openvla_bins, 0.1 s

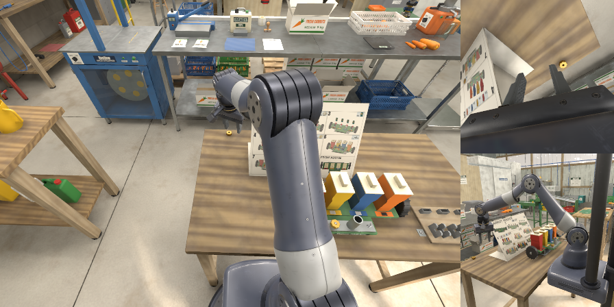R 10 -101 814, 10 50 86, -89 -35 30, 44. Base. Camera 716, 0 -65 -76

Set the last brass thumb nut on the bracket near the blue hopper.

126 116 142 129 127 126 102 128 128 128
